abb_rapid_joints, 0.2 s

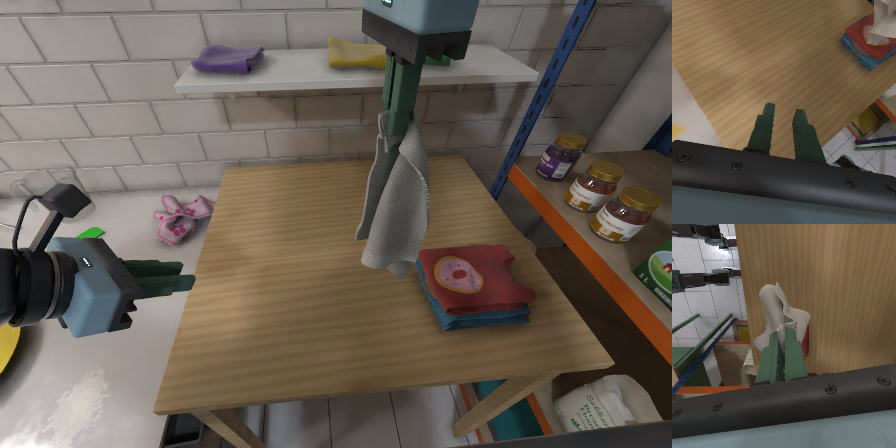R joints 138 25 -90 88 -63 103 -36, 453 -103 1247, 0 0 -100, 98 22 0, 5. L joints 132 73 -116 143 66 -41 35, 401 180 1067, 51 -53 -68, -72 -69 -1, 22. Torso joints 471. Base. Head -6 45. Camera 152 -8 1393, 71 -7 -70, -10 -100 0
T_ROB_R: MoveAbsJ [138.4,24.7,-89.7,87.9,-62.5,103.4,-36.2], vmax, fine, tool0;
T_ROB_R: g_MoveTo 4.5;
T_ROB_L: MoveAbsJ [131.9,73.1,-116.3,143.4,65.8,-40.7,35.2], vmax, fine, tool0;
T_ROB_L: g_MoveTo 22.1;
Set_torso [470.7];
Set_base [0.0,0.0,0.0];
Set_head [-5.6,44.7];

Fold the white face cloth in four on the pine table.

T_ROB_R: MoveAbsJ [138.4,24.7,-89.6,87.9,-62.5,103.4,-36.5], vmax, fine, tool0;
T_ROB_R: g_MoveTo 0.0;
